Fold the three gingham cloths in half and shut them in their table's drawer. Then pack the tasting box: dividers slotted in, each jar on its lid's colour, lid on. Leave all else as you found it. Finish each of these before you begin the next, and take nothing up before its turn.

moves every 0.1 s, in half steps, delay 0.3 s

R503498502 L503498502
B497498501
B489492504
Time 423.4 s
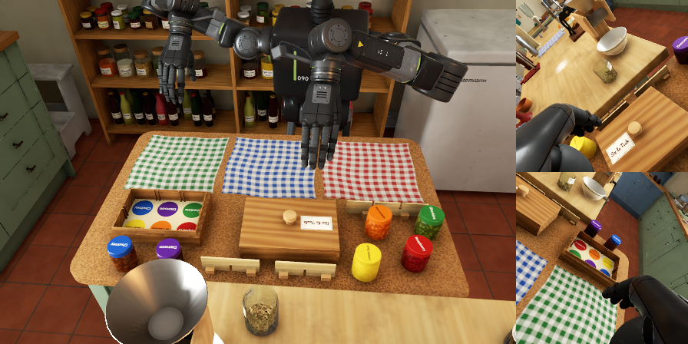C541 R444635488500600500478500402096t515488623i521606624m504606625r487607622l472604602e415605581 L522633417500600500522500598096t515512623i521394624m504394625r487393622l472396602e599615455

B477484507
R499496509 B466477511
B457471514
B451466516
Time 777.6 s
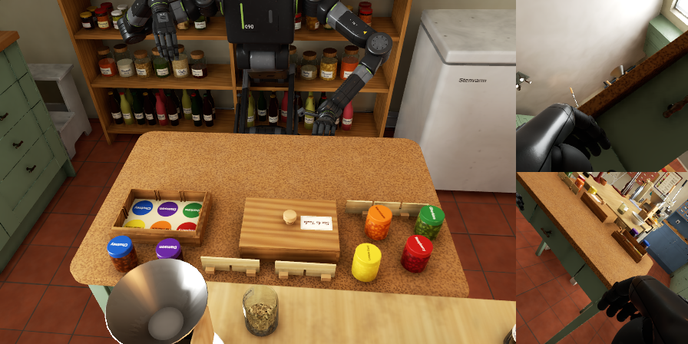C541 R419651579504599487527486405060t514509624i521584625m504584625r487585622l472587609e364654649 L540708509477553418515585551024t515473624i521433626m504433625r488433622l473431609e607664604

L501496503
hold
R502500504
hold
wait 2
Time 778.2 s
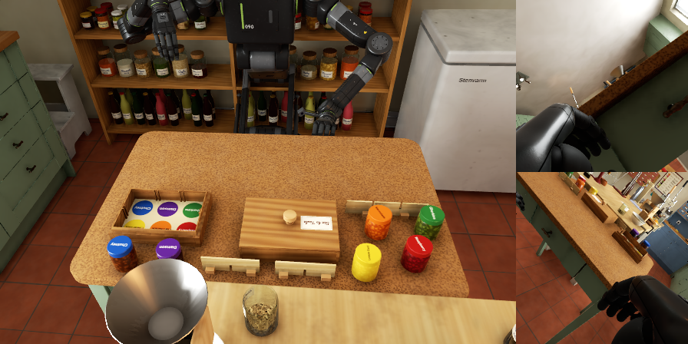C541 R419651579504599487527486405060t514509624i521584625m504584625r487585622l472587609e364654650 L540708509477553418515585551024t515473624i521433626m504433625r488433622l473431609e607664604

hold
L500496500502502501500
L498490499501504503500
L494484499502508504500
L492476497506512506500
L489468498508516505500e513486506
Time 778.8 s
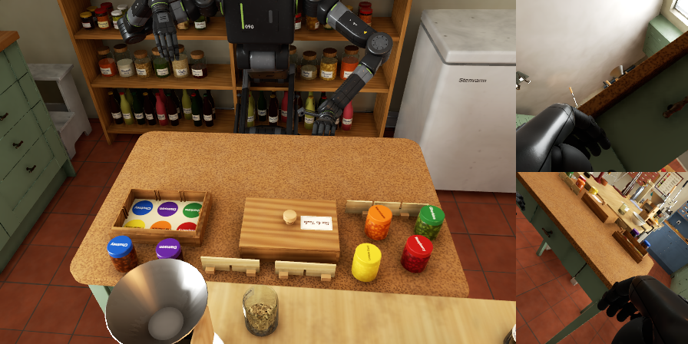C541 R419651579504599487527486405060t514509624i521584625m504584625r487585622l472587609e364654650 L540707509476553419515585551024t515473624i521433626m504433625r488433622l473431609e607664604

L489462498510520506500e517486511
L488456500511524505500e519486514
R502498501 L492450502513524506500e521484515
L494446506517526503500e522482518
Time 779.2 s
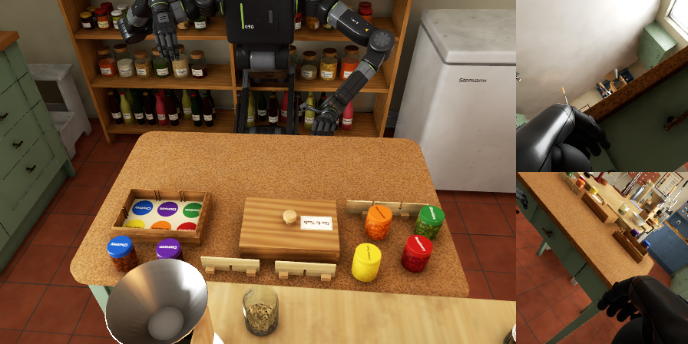C541 R419651579504599487527486405060t514509624i521584625m504584625r487585622l472587609e364654650 L538703508468555423517583553024t515473624i521433626m504433625r488433622l473431609e609661604

L499444509518526502500e523478519
L509440513521526497500e526476523
L517442518523522493500e526476523
L529440521525520490500e527474529
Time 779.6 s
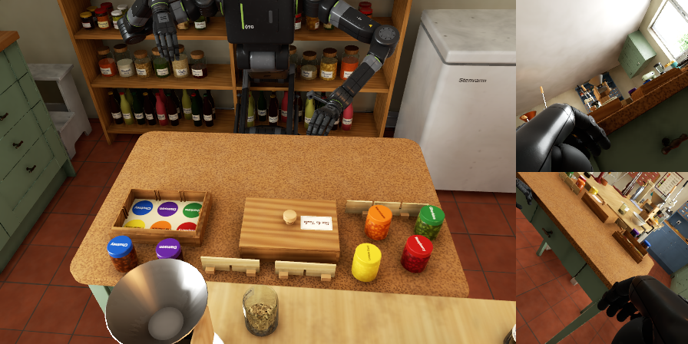C541 R419651579504599487527486405060t514509624i521584625m504584625r487585622l472587609e364655650 L535695509455561435523578558024t515473624i521433626m504433625r488433622l473431609e612659607

L538442526527516486500e527474529
L549442531529512483500e528474531
L564448533532504480500e527474533
L575448535531498477500e525472532
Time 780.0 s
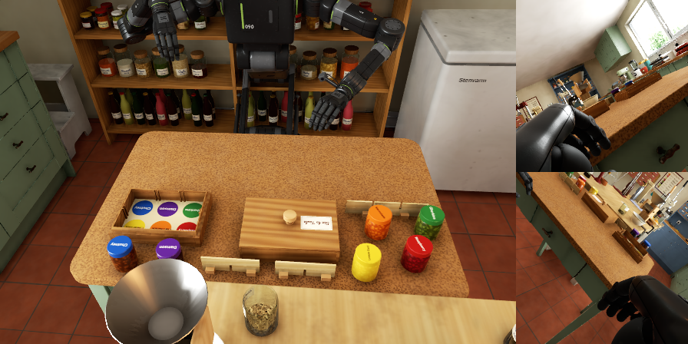C541 R419651579504599487527486405060t514509624i521584625m504584625r487585622l472587609e364654650 L539684513450572452535567565025t515473624i521433626m504433625r488433622l473431609e617654611

L584448539532492475500e524472534
L591448540530486474500e520474532
L597448542530480474500e519474531
L597450544529476473500e517476529
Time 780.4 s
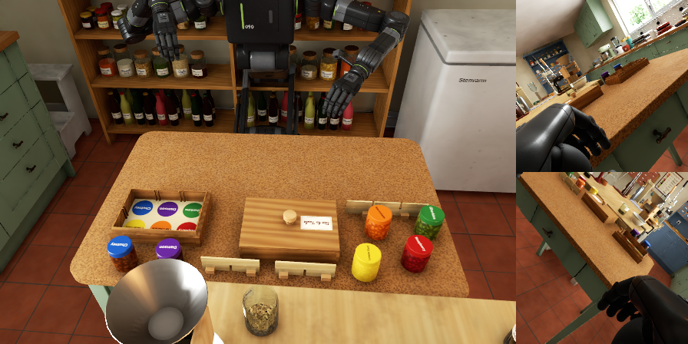C541 R419651579504599487527486405060t514509624i521584625m504584625r487585622l472587609e364654650 L552675519460586469545548575025t515473624i521433626m504433625r488433622l473431609e622649618

L596450546525472475500e515476528
L594452547522470476500e514482530
L588454548520470479500e512480526
L577458546518470483500e510484522
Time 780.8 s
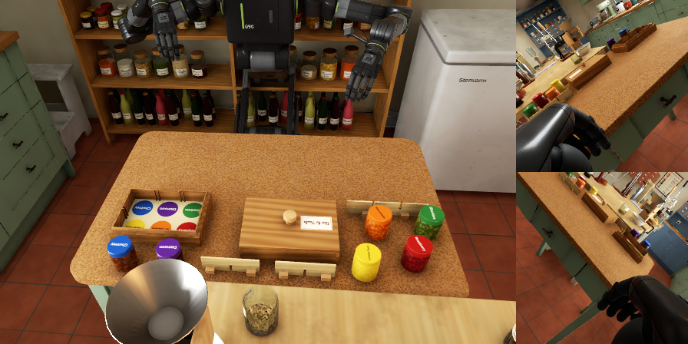C541 R419651579504599487527486405060t514509624i521584625m504584625r487585622l472587609e364655650 L570666528478596482539525588025t515473624i521433626m504433625r488433622l473431609e626644624

L566462541514472485500e507486516
L556466535512476489500
L543474529508482491500
L531478522507486493500
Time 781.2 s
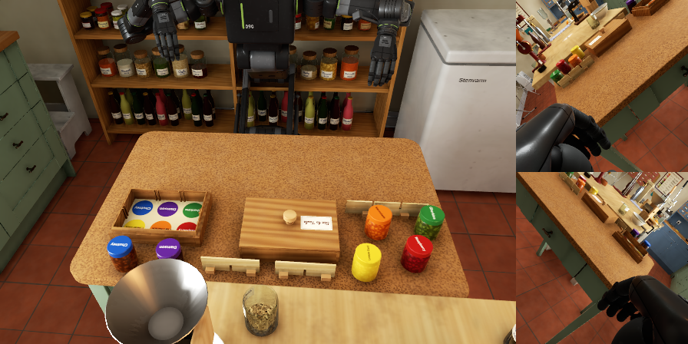C541 R419651579504599487527486405060t514509624i521584625m504584625r487585622l472587609e364654650 L587658537493599491523510597025t515473624i521433626m504433625r488433622l473431609e629640629

L517488515
L507494507
hold
hold
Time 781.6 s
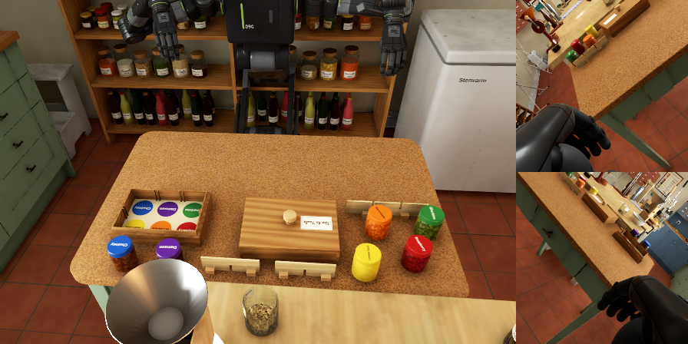C541 R419651579504599487527486405060t514509624i521584625m504584625r487585622l472587609e364654650 L595654542499600496511504599025t515473624i521433626m504433625r488433622l473431609e630638632

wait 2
Lt500505501i500494501m500498500r500501499
Lt500516502i501482502m500488502r501512493l501506499
Lt500529501i502473501m501475502r502523476l504519489
Lt500533498i502469497m502468500r502526457l506529471
